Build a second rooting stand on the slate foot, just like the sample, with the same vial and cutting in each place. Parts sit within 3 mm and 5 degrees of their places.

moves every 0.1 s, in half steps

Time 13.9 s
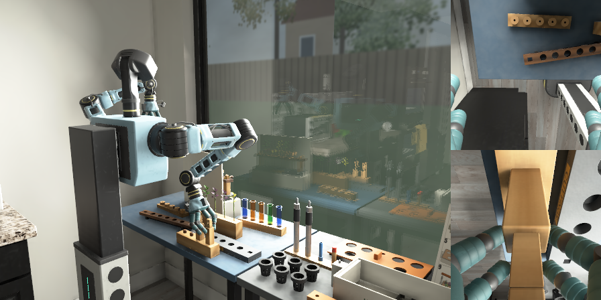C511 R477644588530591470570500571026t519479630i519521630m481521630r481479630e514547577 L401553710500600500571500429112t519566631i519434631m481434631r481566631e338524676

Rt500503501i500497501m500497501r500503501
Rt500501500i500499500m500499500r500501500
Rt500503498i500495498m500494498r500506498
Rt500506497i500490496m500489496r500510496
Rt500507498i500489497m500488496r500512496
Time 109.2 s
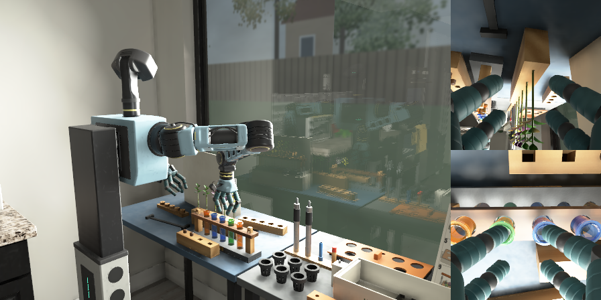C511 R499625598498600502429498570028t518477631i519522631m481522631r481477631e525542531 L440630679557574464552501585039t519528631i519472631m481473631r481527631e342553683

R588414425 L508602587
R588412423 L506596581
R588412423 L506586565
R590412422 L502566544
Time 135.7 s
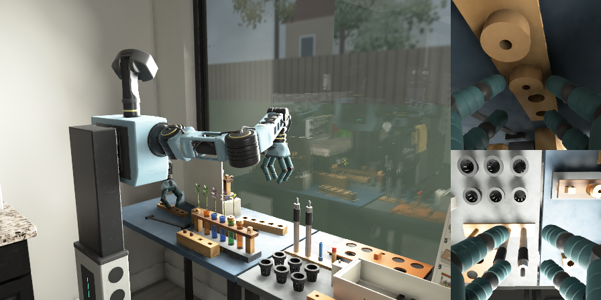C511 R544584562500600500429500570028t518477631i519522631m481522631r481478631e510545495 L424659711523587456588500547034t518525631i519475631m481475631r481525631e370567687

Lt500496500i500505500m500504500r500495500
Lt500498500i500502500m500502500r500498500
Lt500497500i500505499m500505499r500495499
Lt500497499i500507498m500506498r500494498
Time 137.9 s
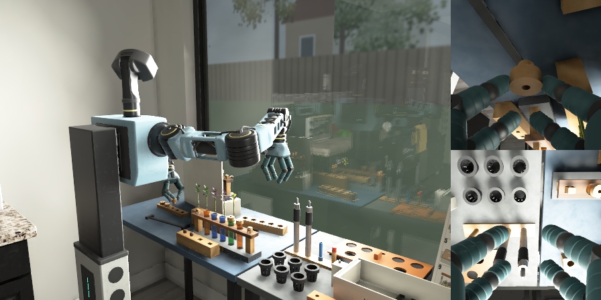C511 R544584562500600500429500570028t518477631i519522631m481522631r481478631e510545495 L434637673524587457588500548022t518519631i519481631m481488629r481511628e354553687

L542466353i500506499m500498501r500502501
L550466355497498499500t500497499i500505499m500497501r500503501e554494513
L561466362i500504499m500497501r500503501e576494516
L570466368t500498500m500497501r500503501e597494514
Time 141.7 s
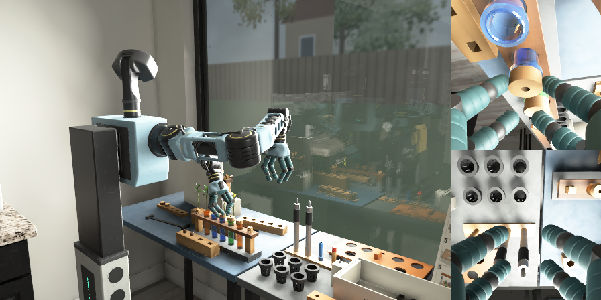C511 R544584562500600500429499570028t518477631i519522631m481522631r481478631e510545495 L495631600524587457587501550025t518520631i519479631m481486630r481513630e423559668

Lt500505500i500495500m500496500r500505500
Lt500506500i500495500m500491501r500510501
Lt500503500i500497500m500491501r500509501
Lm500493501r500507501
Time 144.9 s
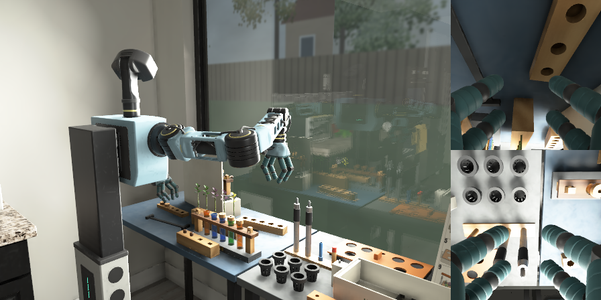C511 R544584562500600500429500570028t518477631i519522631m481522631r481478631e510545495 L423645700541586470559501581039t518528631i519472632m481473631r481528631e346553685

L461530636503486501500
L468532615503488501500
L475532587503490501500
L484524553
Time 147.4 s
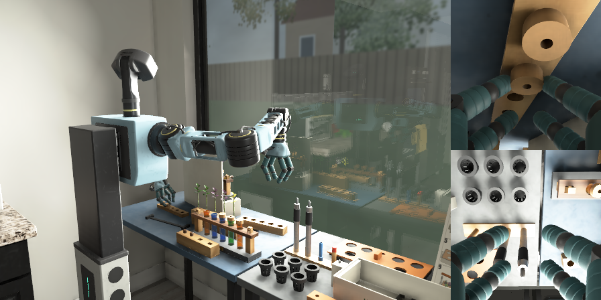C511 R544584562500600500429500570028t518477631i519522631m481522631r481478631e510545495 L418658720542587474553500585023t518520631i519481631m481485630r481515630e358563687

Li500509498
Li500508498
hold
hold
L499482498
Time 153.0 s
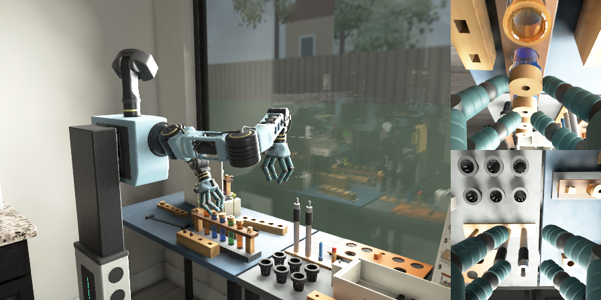C511 R544584562500600500429499570028t518477631i519522631m481522631r481478631e510545495 L487631610534586464570502571026t518521631i519479631m481488629r481513628e413557677

Lt500506500i500495500m500491501r500509501
Lt500504500m500490502r500509502
Lm500491502r500508502
Lr500506501
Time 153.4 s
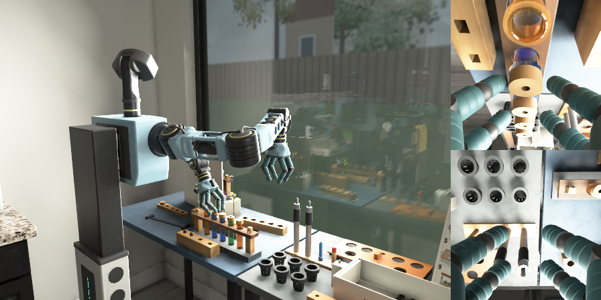C511 R544584562500600500429499570028t518477631i519522631m481522631r481478631e510545495 L487631610535586463570502571035t518526631i519474631m481477631r481522630e413557677

L497492499t501502500i500498500m500494501r500506501
L497478499
L492458505
L480438513501498502500
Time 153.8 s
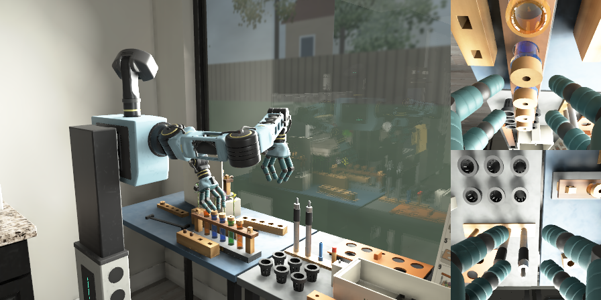C511 R545584562500600500429499570028t518477631i519522631m481522631r481478631e510545495 L486627610535586464570502571038t519527631i519473631m481473631r481527631e413556677

L458442531502496503500
L430464554502494503500e436466541
L408492575504494502500e410478548
L392514587504494502500e389488549
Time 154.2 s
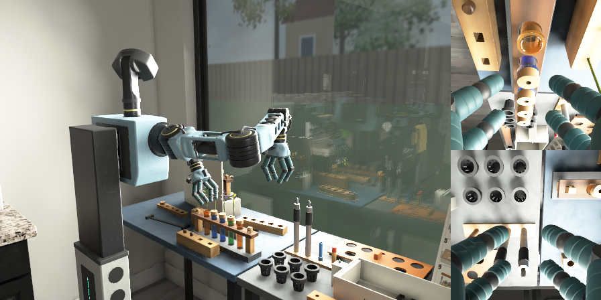C511 R544584562500600501429499570028t518477631i519522631m481522631r481478631e510545495 L476622619535587466568501573038t519528631i519473631m481473631r481527631e403550683

L387526591503494505500e377494545
L385530592503494505500e375494534
L384532590503494505500
L382532591503494505500
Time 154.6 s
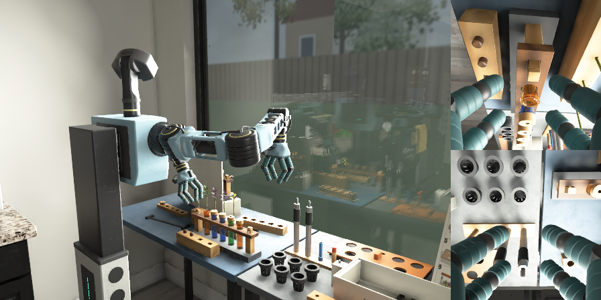C511 R544584562500600500429499570028t518477631i519522631m481522631r481478631e510545495 L459626633534589469565501576038t519528631i519473631m481473631r481527631e383549690

L384532593503494505500
L385532594503496505500
L390532598503496505500
L397532603503494505500
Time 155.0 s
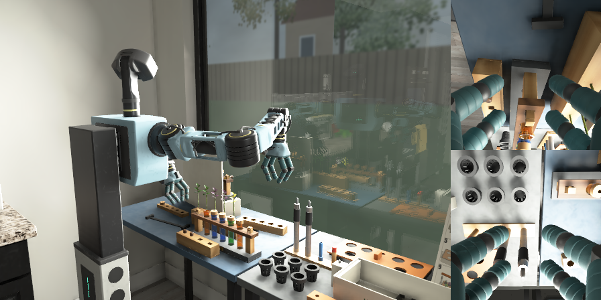C511 R544584562500600501429499570028t518477631i519522631m481522631r481478631e510545495 L441631649534590471563501577038t519528631i519473631m481473631r481527631e360550689

L407532611503494505500e393498469
L416534617503494505500e410502467
L426534625505494504500
L434534632505494504500
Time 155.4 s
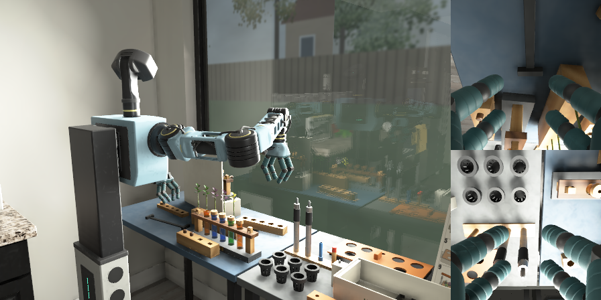C511 R544584562500600500429499570028t518477631i519522631m481522631r481478631e510545495 L429636667533591474561501580038t519528631i519473631m481473631r481527631e344550684

L444532635505494504500
L450532638503494505500
L456530639505494504500
L458530640505494504500
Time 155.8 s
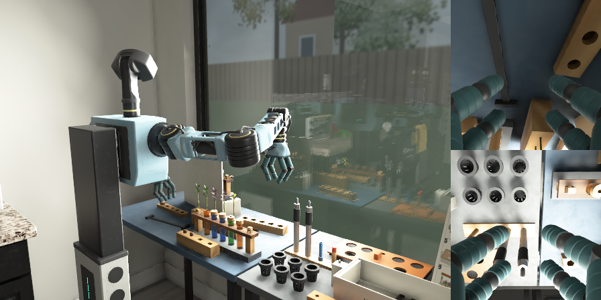C511 R544584562500600500429499570028t518477631i519522631m481522631r481478631e510545495 L421641689531592476558501581038t519528631i519473631m481473631r481527631e341551682

L461530641505494504500
L461530641505494504500
L461530641505492504500
L460530639508492505500
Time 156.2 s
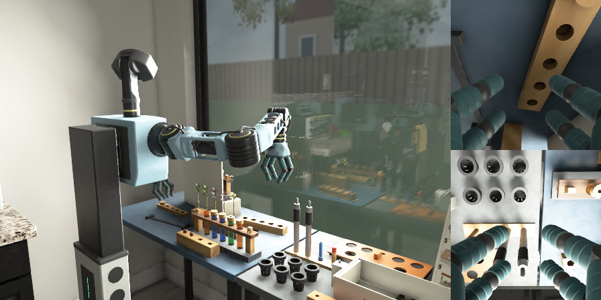C511 R544584562500600500429500570028t518477631i519522631m481522631r481478631e510545495 L415646712530593478555501583038t519528631i519473631m481473631r481527631e346553685

L465532624
L472534601507494503500
L480528569
L489520538
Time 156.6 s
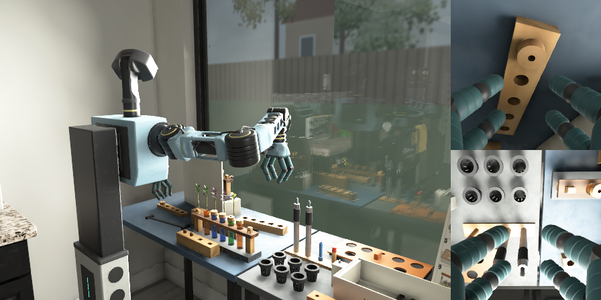C511 R544584562500600500429500570028t518477631i519522631m481522631r481478631e510545495 L410651728530593481553500585038t519528631i519473631m481473631r481527631e354557687

hold
hold
hold
hold
L499512498501500502500
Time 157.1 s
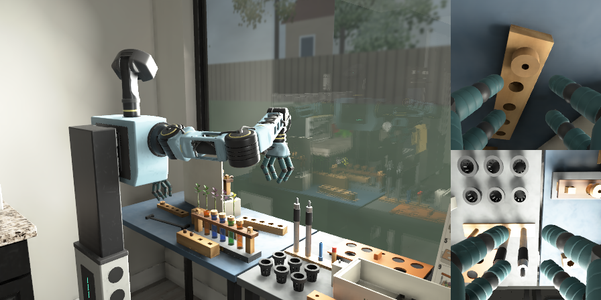C511 R544584562500600500429500570028t518477631i519522631m481522631r481478631e510545495 L410652729530594482553500585038t519528631i519473631m481473631r481527631e356558687

L499524498
L501536497
L501538497
L499528498
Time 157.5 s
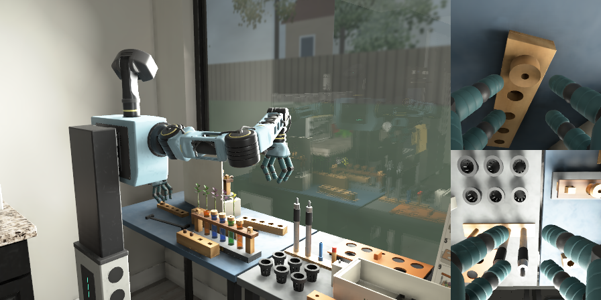C511 R544584562500600500429500570028t518477631i519522631m481522631r481478631e510545495 L410657729529594482553500585038t519528631i519473631m481473631r481527631e358561687

hold
hold
Lt500495500i500506500m500505500r500495500
L499500498
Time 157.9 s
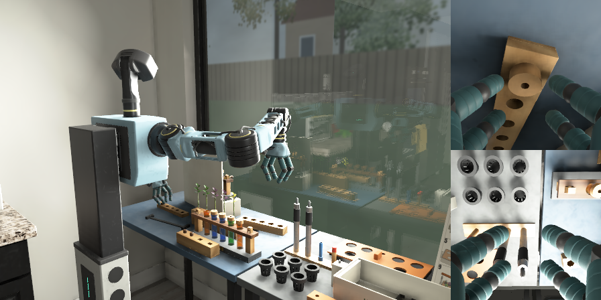C511 R544584562500600500429500570028t518477631i519522631m481522631r481478631e510545495 L410659729529594482553500585037t519527631i519474631m481473631r481526631e359562687

Li500506500m500505500r500495500
Lt500495500i500505500m500505500r500495500
Lt499500500i500502499m500501500r500499500
Lt500496499i500507498m500507498r500494498
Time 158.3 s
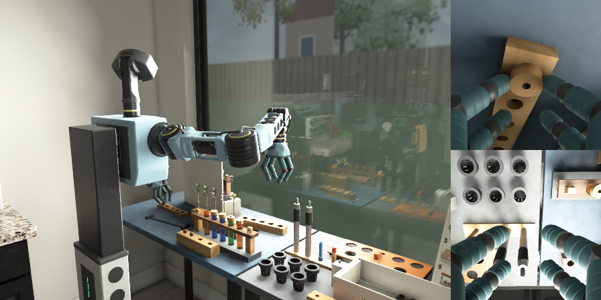C511 R544584562500600500429500570028t518477631i519522631m481522631r481478631e510545495 L410659729529594482553500585025t519521631i519479632m481479631r481521631e359562687

Lt500495498i500509497m500508497r500492497
hold
Lt500495499i500508498m500505499r500495499
hold
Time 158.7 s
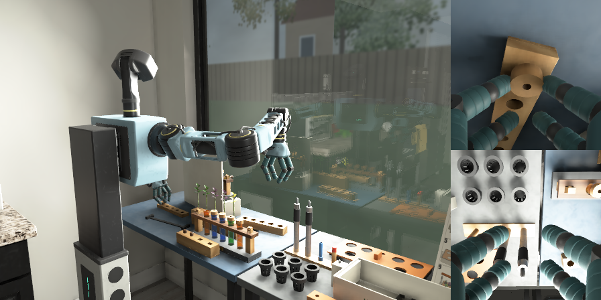C511 R544584562500600500429500570028t518477631i519522631m481522631r481478631e510545495 L410659729529594482553500585023t519520630i519481631m481486629r481514629e359562687

hold
hold
L499482498
L500464493
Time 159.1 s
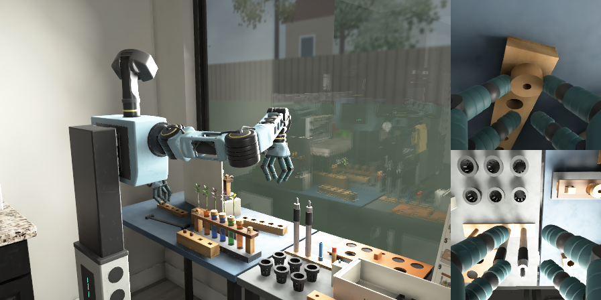C511 R544584562500600500429500570028t518477631i519522631m481522631r481478631e510545495 L410659729529594482553500585023t519520631i519481631m481488629r481512629e359562687

L504452473e471464502
L511450446500502500500e458458498
L517454411500504500500e443456489
L523456383499506498500e441462485
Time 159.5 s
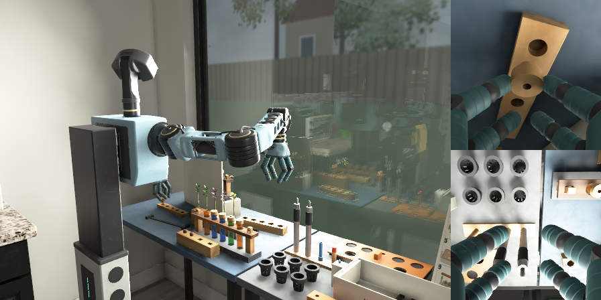C511 R544584562500600500429500570028t518477631i519522631m481522631r481478631e510545495 L412652722528594483553500585023t519520631i519481631m481488629r481512629e352555687

L528458364499508498500
L531458355497508499500
L532460352497508499500
L532460352497508499500
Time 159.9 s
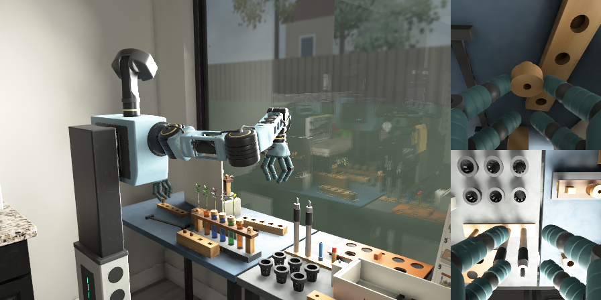C511 R544584562500600500429500570028t518477631i519522631m481522631r481478631e510545495 L416645701528594482557499582023t519520631i519481631m481488629r481512629e343551684

L533460354
L534460355497506499500
L540460358497508499500
L549460360497508499500
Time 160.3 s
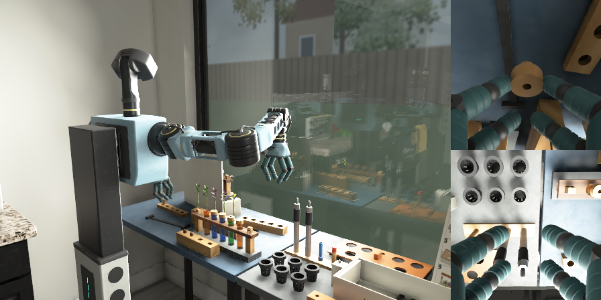C511 R544584562500600500429500570028t518477631i519522631m481522631r481478631e510545495 L421640681527594481559500581023t519520631i519481631m481488629r481512629e340550682

L559460365499508498500e554496525
L572458371499508498500e579490535
L583458381499508498500
L592460387498508501500
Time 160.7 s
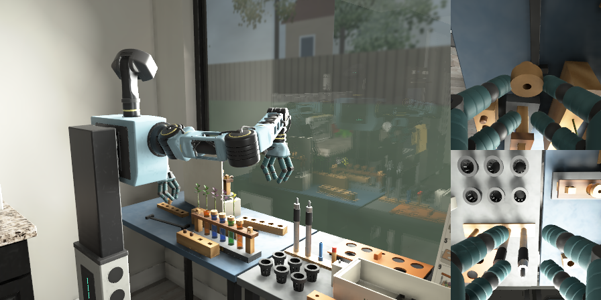C511 R544584562500600500429500570028t518477631i519522631m481522631r481478631e510545495 L433633658527594479563499578023t519520631i519481631m481488629r481512629e351549687

L602460395
L607460399499506498500
L609460403499506498500e651492503
L610460404499508498500e653488491
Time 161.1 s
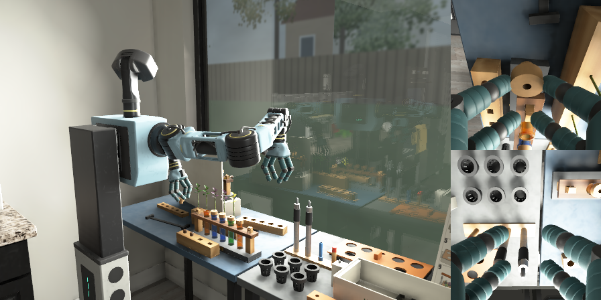C511 R544584562500600500429500570028t518477631i519522631m481522631r481478631e510545495 L450626642525594478565500576023t519520631i519481631m481488629r481512629e374548691

L611460406499508498500
L611462406499508498500
L608470408
L600484415499506498500
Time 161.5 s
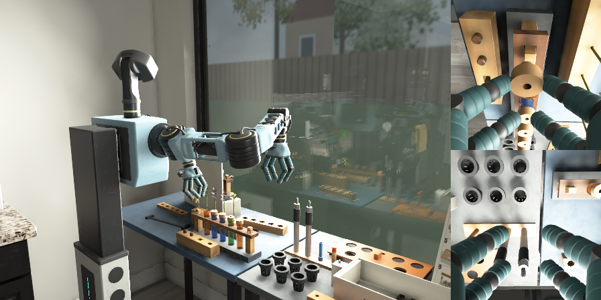C511 R545584562500600500429500570028t518477631i519522631m481522631r481478631e510545495 L468621627524594477568500573023t519520631i519481631m481488629r481512629e398547686

L577512435498506497500
L550536456
L524538478
L507524493501502497500
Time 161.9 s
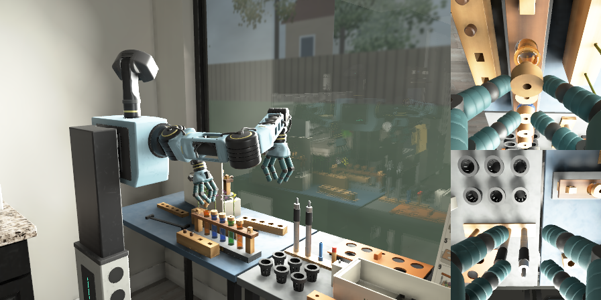C511 R545584562500600500429499570028t518477631i519522631m481522631r481478631e510545495 L478624618524594476570500571023t519520631i519481631m481488629r481512629e410551680

L500510500
hold
hold
hold
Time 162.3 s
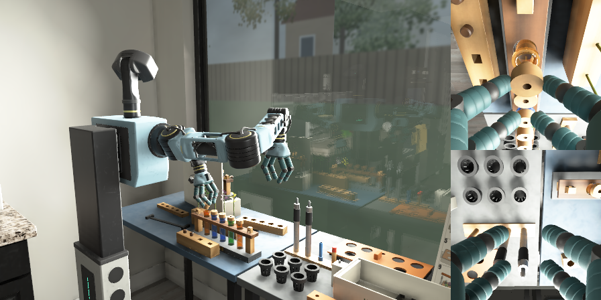C511 R544584562500600500429499570028t518477631i519522631m481522631r481478631e510545495 L478626618524594476571500571023t519520631i519481631m481488629r481512629e410551680

L497504499498500497500
L496508500497500495500i501508497
L494516499
L496522500
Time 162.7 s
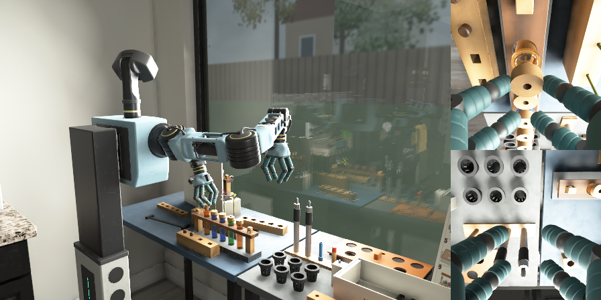C511 R544584562500600500429499570028t518477631i519522631m481522631r481478631e510545495 L478627618526593475571499571023t519520631i519482631m481488629r481512629e409552680

L496528500
L496528500e506510494
L497520499
hold
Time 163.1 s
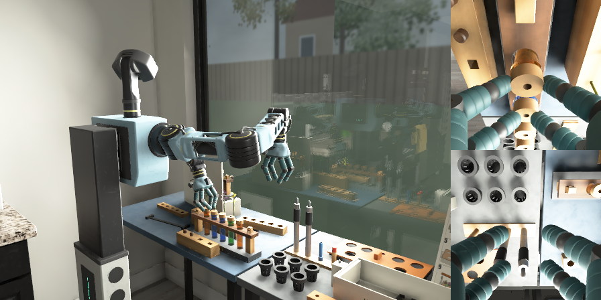C511 R544584562500600500429499570028t518477631i519522631m481522631r481478631e510545495 L478631618526593475571499571023t519520631i519482631m481488629r481512629e410554680

hold
Li501508498
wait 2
Lt500498500i501504499
Lt500501500i500500499
Lt500502500i500498500m500498500r500502500
